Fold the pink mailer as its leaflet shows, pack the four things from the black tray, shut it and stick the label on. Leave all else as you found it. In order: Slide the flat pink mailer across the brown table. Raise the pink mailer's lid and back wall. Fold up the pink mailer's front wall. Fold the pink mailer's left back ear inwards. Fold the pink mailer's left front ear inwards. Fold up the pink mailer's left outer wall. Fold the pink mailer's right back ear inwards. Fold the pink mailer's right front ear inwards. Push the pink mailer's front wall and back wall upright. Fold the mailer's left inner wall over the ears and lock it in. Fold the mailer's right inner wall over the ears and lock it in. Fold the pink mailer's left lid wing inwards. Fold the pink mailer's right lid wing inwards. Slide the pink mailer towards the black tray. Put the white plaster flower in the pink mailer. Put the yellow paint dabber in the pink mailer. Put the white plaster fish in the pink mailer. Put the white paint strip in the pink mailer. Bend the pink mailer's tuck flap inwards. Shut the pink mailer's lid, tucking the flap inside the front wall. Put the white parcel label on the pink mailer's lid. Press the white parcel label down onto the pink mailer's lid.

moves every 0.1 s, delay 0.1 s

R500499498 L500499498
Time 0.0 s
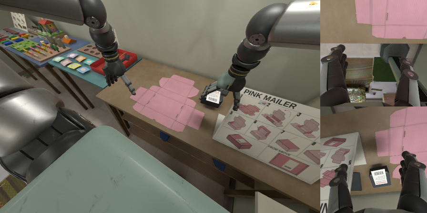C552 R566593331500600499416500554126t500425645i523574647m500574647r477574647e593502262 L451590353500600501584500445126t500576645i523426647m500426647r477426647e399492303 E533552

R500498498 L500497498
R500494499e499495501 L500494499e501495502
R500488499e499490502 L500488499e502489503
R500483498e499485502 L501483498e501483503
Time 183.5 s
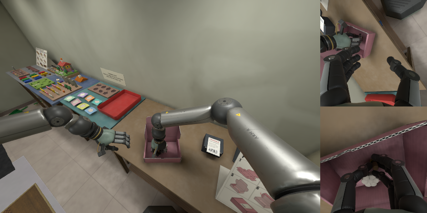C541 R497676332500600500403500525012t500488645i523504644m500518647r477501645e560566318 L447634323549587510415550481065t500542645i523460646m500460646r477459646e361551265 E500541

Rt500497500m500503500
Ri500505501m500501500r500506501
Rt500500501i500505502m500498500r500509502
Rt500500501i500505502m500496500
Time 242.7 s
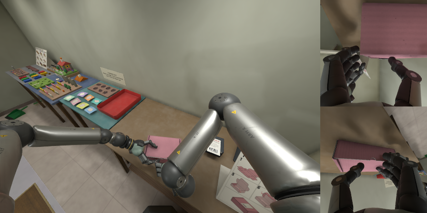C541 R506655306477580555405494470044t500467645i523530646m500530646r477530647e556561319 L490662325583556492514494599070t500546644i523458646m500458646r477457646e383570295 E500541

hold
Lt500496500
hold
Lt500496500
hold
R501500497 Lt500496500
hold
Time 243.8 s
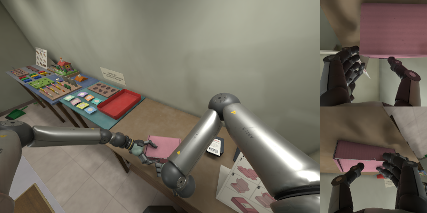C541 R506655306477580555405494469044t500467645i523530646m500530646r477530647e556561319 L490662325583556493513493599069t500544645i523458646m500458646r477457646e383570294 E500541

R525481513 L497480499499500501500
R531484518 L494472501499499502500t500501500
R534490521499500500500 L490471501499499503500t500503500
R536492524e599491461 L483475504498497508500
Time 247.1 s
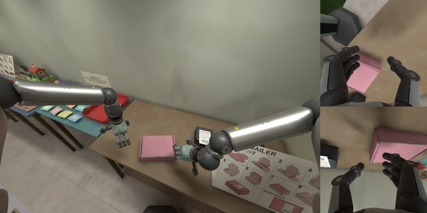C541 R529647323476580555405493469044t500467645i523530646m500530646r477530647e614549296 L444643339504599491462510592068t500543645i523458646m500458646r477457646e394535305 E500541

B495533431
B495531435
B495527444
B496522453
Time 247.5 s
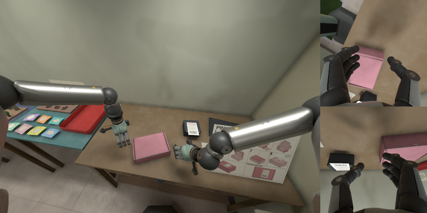C541 R530647323477580555405493470044t500467645i523530646m500530646r477530647e614549297 L445643339504599490462510592068t500543645i523458646m500458646r477457646e394536304 E500541

B497516466
B498508482
hold
hold
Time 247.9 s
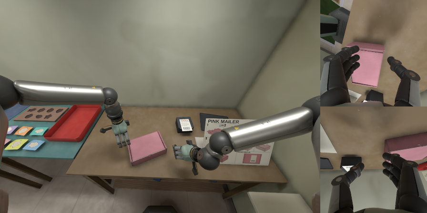C541 R530647323477580555405493470044t500467645i523530646m500530646r477530647e614549300 L445643339504599490462510592068t500543645i523458646m500458646r477457646e394535303 E500541

hold
hold
hold
hold
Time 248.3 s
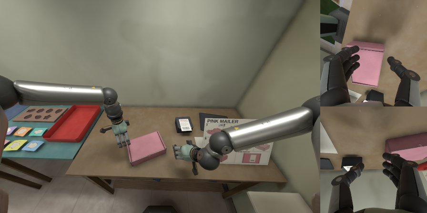C541 R529647323476580555405493469044t500467645i523530646m500530646r477530647e613549299 L444643339504599490462510592068t500543645i523458646m500458646r477457646e393535302 E500541

Rt500499500i500503501m500502501r500502501
Rt500489503i500515502m500512503r500519503
Rt500474504i500540501m500527504r500540500
Rt500463500i500555492m500534500r500553491
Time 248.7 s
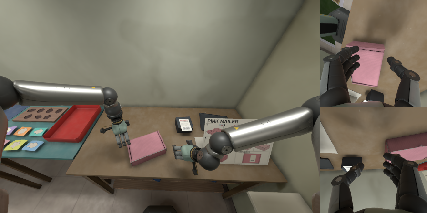C541 R530647323477580555405493470050t500465646i523534648m500533648r477536648e614549299 L444643339504599491462510592068t500543645i523458646m500458646r477457646e393535303 E500541

Rt500467497i500549485m500532497r500552480
Rt500477495r500529486
Rt500489497i500513491r500513491
Rt500495498i500511492r500508494
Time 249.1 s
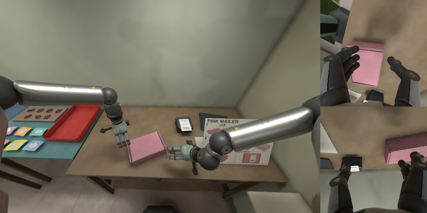C541 R530647323477580555405493470124t500429647i523591638m500571648r477595635e614549299 L444643339504599491462510592068t500543645i523458646m500458646r477457646e393535303 E500541

hold
Ri500505496e503505498
Re510517493
Re515527488
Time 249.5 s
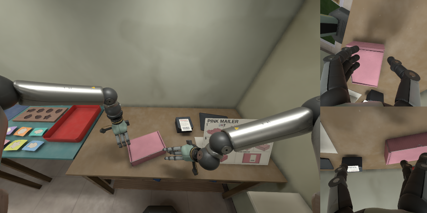C541 R530647323477580555405493469126t500425645i523602630m500574647r477603629e614550299 L444643339504599491462510592068t500543645i523458646m500458646r477457646e393535303 E500541

Re513528486
Ri500502498e511528486
Re510527487
Re508526487
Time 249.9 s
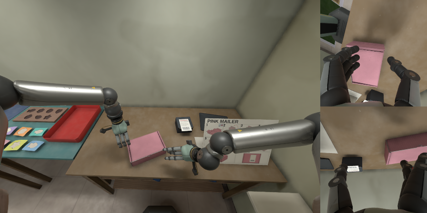C541 R529647323476580555405493470126t500425645i523601631m500574647r477603629e620562294 L444643339504599491462510592068t500543645i523458646m500458646r477457646e393536303 E500541

Re506526487
Re505525487
R500499499e504525487
Re502524487
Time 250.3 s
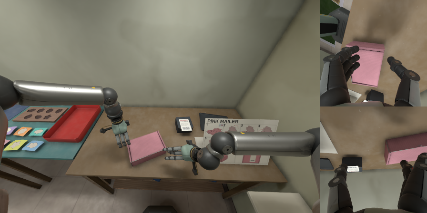C541 R529647323476580555405493469126t500424645i523601631m500574647r477603629e623575286 L444643339504599491462510592068t500543645i523458646m500458646r477457646e393536303 E500541

Re501524488
Re500524487
Re499524487
Re497523487
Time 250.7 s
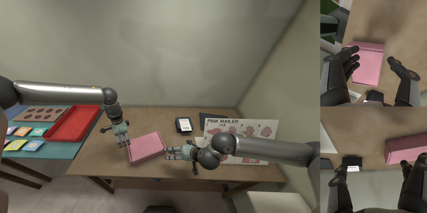C541 R529647323476580555405493470126t500424645i523601631m500574647r477603629e623583282 L444643339504599491462510592068t500543645i523458646m500458646r477457646e393535303 E500541

R500500499e496524487
Re495523488
hold
hold
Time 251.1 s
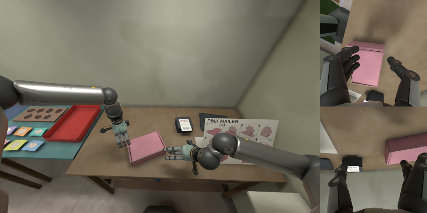C541 R530647323476580555405493470126t500424645i523601631m500574647r477603629e622593276 L444643339504599491462510592068t500543645i523458646m500458646r477457646e393535303 E500541

hold
R500499499501501501500t500501500i500502498 Lt500499500i500501500r500501500
R501499501502506506500t500504500m500496500 L501499500t500496500i500504500m500504500r500504500
R502498503504511511500t500507500m500493500 Lt500493500i500507500m500507500r500508500
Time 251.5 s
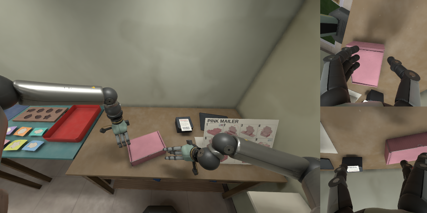C541 R530647323476579556405493470126t500425645i523601631m500574647r477603629e622594275 L444643339504599491462510592068t500543645i523458646m500458646r477457646e393535303 E500541

R503498504505513512500t500510500i500502498m500491500e517508456 L502498500500501500500t500490500i500510500m500510500r500510500
R503497504505512512500t500511500m500490499e512513454 L502498500t500488500i500511500m500511500r500511500
R503497505505512512500t500509500m500490500e507515457 L501499500t500488500i500512500m500512500r500511500
R502497506505512513500t500507500m500490500e500518462 Lt500488500i500512500m500512500r500512500
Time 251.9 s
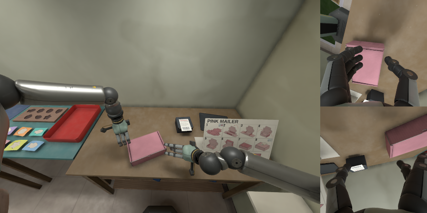C541 R530647325474572564403478487110t500435645i523600631m500563647r477603629e628598259 L445643340504599490463510592050t500535645i523467647m500467647r477467646e394535303 E500541

R504497506505513513500t500506500m500490500e494520467 Lt500488500i500512500m500512500r500511500
R504497506506514513500t500506500m500489500 Lt500488500i500512500m500512500r500511500
R504497506506515513500t500507499m500489499 Lt500488500i500511500m500512500r500511500
R504498507506515513500t500507499m500489499 Lt500494498i500503499m500503499r500503499
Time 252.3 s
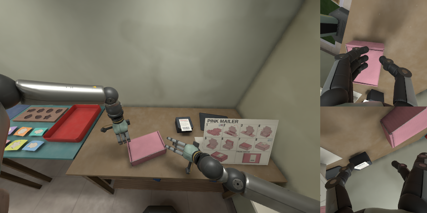C541 R532646328475563573409460504090t500443646i523600631m500550647r477603629e627606245 L445643340504599490463510592022t500521645i523482647m500481647r477481646e394535303 E500541

R504499507506515514500t500508500m500489500 Lt500499500i500501500m500501500r500501500
R504499506506515514500t500508500m500489500 Lt500498500i500503500m500502500r500502500
R504499505506515513500t500509500m500489500 Lt500497501r500504501
R504500506506515513500t500509500m500488500 Lm500503500
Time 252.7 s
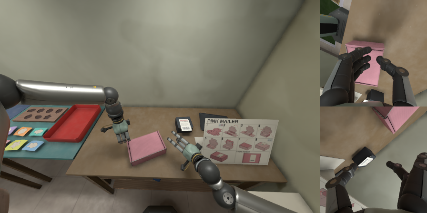C541 R534645332481553583422441519068t500451645i523600631m500537646r477603629e619616239 L445643340504599490463510592012t500516645i523486647m500486647r477485646e394535303 E500541

R505501507506514513500t500509500m500488500 Lt500490496i500505498m500505498r500505498
R507503507505514514500t500509500m500494500 Lt500499500i500501500m500501500r500502500
R508503507505515514500t500510500m500496500
R508504507505515513500t500511500m500497500 Li500498501r500499501
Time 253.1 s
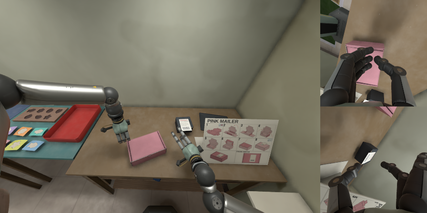C541 R537646335490543590441425530046t500461645i523600631m500524646r477603629e610623234 L445643340504599490463510592001t500509644i523491646m500491646r477490646e394535304 E500541

R508504507505514513500t500512500
R509504507505514514500t500502499m500497499
R509504507505514514500t500510497i500500499m500484495r500498502
R509504508505515513500t500503500i500502498m500500501r500500499e478512502
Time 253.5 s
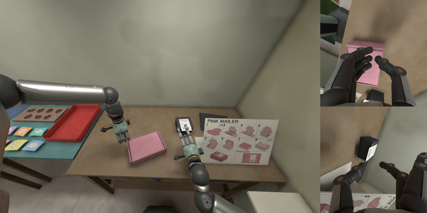C541 R541648339503536593465413534032t500471645i523600631m500521646r477603629e602629231 L445643340504599490463510592005t500512645i523490646m500490646r477489647e394535304 E500541

R509504508505515513500t500504501i500503497m500503502
R508504508505514513500t500501500m500503501r500501499
R507503506504512511500t500502500i500503498m500503500
Rt500502500m500502500
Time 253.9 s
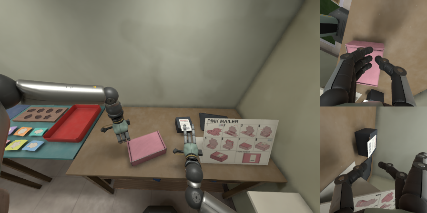C541 R546650343518530594494405532025t500476645i523599633m500518646r477599632e590635231 L445643340504599490463510592005t500512645i523489647m500490646r477489647e394535303 E500541

Ri500504496r500504496
R501499499500500500500i500502498r500503497
Rr500503497
Rr500502498
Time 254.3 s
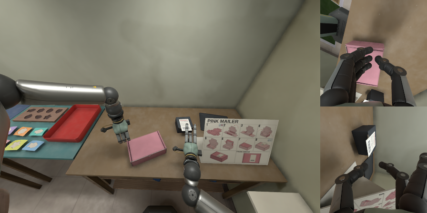C541 R546650343520530593497405531025t500477645i523602630m500520646r477600631e589635232 L445643340504599490463510592005t500512645i523489647m500490646r477489647e394535304 E500541

hold
L500498499
R500498499
hold
hold
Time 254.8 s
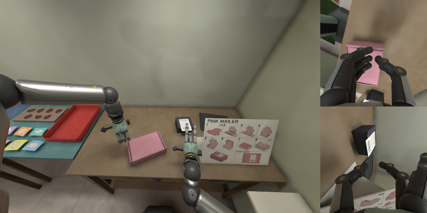C541 R546650343520530593497405531025t500477645i523602629m500520646r477599632e589635232 L445643340504599490463510592005t500512645i523489647m500490646r477489647e394535303 E500541

hold
R503507508500500501500
R505515516
R505517519501500501500
R504516518
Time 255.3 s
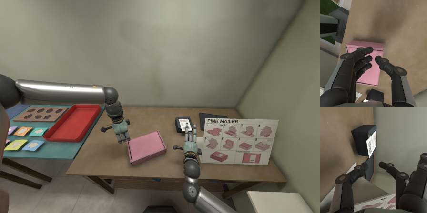C541 R547653347520530593498405531025t500477645i523602629m500520646r477599632e590635234 L445643340504599490463510592005t500512645i523489647m500490646r477489647e394535304 E500541

R504514518
R504513517
R502507509
R501502502
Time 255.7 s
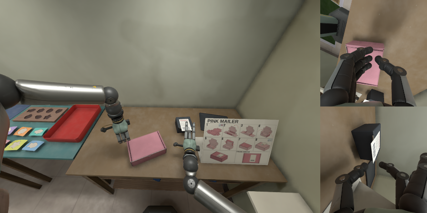C541 R549661356520529593499405530025t500477645i523602629m500520646r477599632e589635238 L445643340504599490463510592005t500512645i523489647m500490646r477489647e394535303 E500541

hold
hold
R500502505t500501500m500499500
R499505510t500503499m500496499
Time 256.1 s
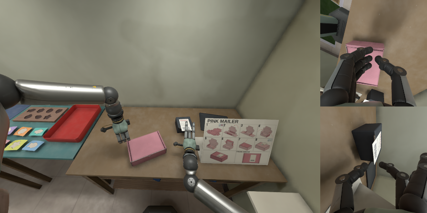C541 R549661356520529593499405530025t500477645i523602629m500520646r477599632e589635239 L445643340504599490463510592005t500512645i523489647m500490646r477489647e394535303 E500541

R499505513t500511497i500496503m500484495r500501499e497500513
R500504512t500502500i500501500m500499500r500503497
R500502512t500507498i500499501m500491497r500502498
R500500512t500497502i500503498m500507503r500504496
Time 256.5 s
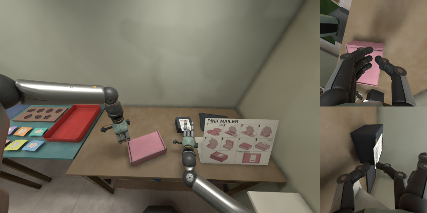C541 R549663362520529593498405530011t500483643i523600631m500512644r477598633e588635243 L445643340504599490463510592005t500512645i523489647m500490646r477489647e394535303 E500541

R499499511
R499499511i500501499r500504496
R500499506
Rt500499500m500501500
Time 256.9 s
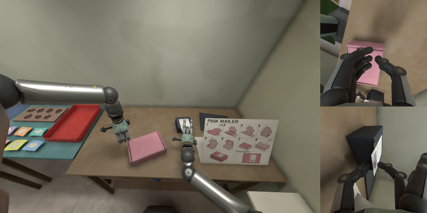C541 R548663367520529593499405530018t500481645i523603629m500517647r477598633e586635246 L445643340504599490463510592005t500512645i523489647m500490646r477489647e394535303 E500541

Rr500506494
hold
Rt500502500m500498500r500505496
Rt500505500m500495500
Rt500505500m500495500
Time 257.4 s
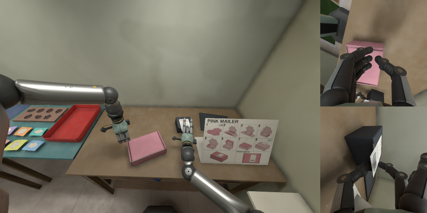C541 R548663368520529593499405530019t500481645i523603629m500518647r477600632e586635247 L445643340504599490463510592005t500512645i523489647m500490646r477489647e394535303 E500541

Rt500505500m500495500
Rt500505500m500495500
Rt500505500m500495500
Rt500505500m500494500
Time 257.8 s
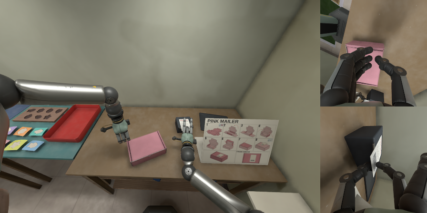C541 R548663368520529593499405530008t500486645i523603629m500512647r477603629e586635247 L445643340504599490463510592005t500512645i523489647m500490646r477489647e394535303 E500541

Rt500505500m500494500
Rt500505500m500498500
Rt500503498i500499501m500495497r500499501
Rt500505497i500495505m500490495r500497503
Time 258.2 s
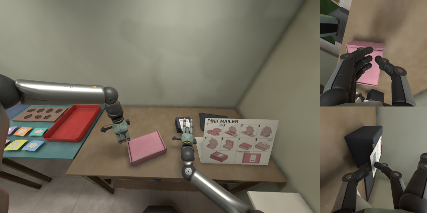C541 R548663368520529593499405530000t500491645i523603629m500508648r477603629e586635247 L445643340504599490463510592005t500512645i523489647m500490646r477489647e394535303 E500541

Rt500507496i500494505m500485493r500493506
Ri500494505m500486493r500493506
Rt500508497i500494505r500493506
R500500499i500494505r500493505
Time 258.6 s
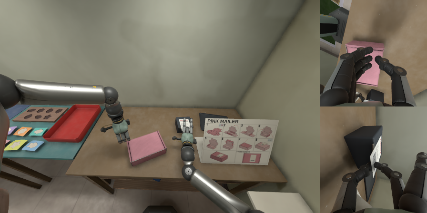C541 R548663368520529593499405530000t500492644i523597634m500507646r477597634e586635247 L445643340504599490463510592005t500512645i523489647m500490646r477489647e394535303 E500541

R500499498i500493505r500494504
R500497497r500495503
R501496495r500495503
R501495492i500497502r500494503
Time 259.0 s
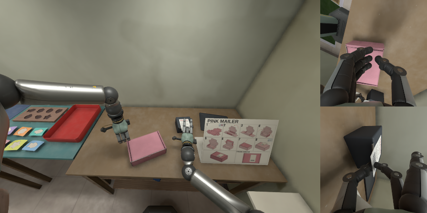C541 R548663368520529593499405530000t500493645i523590640m500507646r477589639e586635246 L445643340504599490463510592005t500512645i523489647m500490646r477489647e394535303 E500541

R501493488
R501491486i500497502m500486494r500495503
R501489487500500500500i500499501r500495502
R501489487
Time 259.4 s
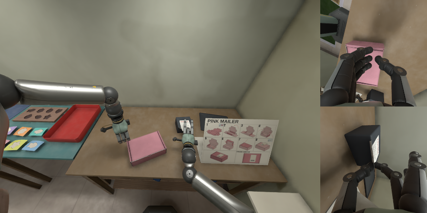C541 R549660364520530593499405531000t500493644i523587641m500507646r477583643e588635244 L445643340504599490463510592005t500512645i523489647m500490646r477489647e394535303 E500541

R501487483i500501499r500497501
R501483478
R502479473e509498488
R502477469
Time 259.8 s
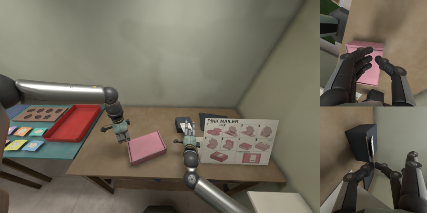C541 R549654356520530593499405531000t500493644i523585643m500506647r477579644e590634239 L445643340504599490463510592005t500512645i523489647m500490646r477489647e394535303 E500541

R500477469
R496479472
R485483477500498500500e485505479
R471489484500496500500e475508483
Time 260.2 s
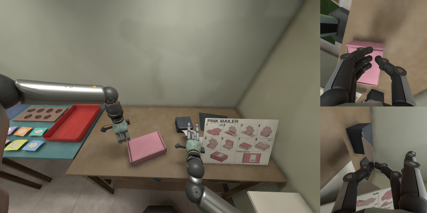C541 R549645344520530593499405531000t500493644i523583644m500506647r477579644e592634232 L445643340504599490463510592005t500512645i523489647m500490646r477489647e394535303 E500541

R460494490501495500500
R452497494501494500500
R450498495500493500500
R449498495500493500500
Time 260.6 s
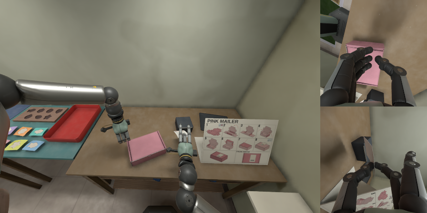C541 R532642339512530595496405531000t500493644i523583644m500506647r477579645e580638228 L445643340504599490463510592005t500512645i523489647m500490646r477489647e394535304 E500541

R450498495501493500500
R450498495500492500500e473504507
R450499494500492500500e474503509
R451499494500493500500e472502507
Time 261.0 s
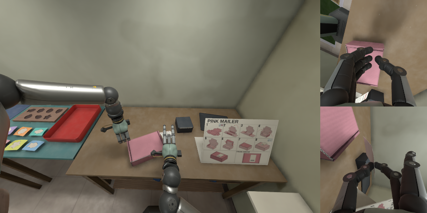C541 R510641337502530595493405530000t500493644i523583644m500506647r477579645e566640229 L445643340504599490463510592005t500512645i523489647m500490646r477489647e394535304 E500541

R451498495500493500500e471500506
R449498495500493500500e471499507
R462499495500494500500
R483499497
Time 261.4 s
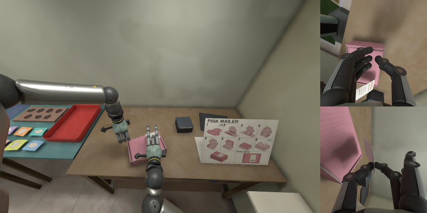C541 R487641335493530595489405529000t500493644i523583644m500506647r477579645e554640231 L445643340504599490463510592005t500512645i523489647m500490646r477489647e394535303 E500541

hold
hold
hold
hold
